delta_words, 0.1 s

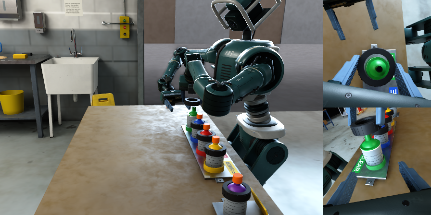R 92 410 1347, 37 33 -87, -92 -1 -40, 82. L 139 343 1253, 7 87 49, 99 1 -16, 67. Base. Camera 490, 0 29 96, 100 -1 0

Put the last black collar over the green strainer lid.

R right 22 down 12 near 39 ccw 3 L right 9 near 6 cw 1 close 10 B500500500
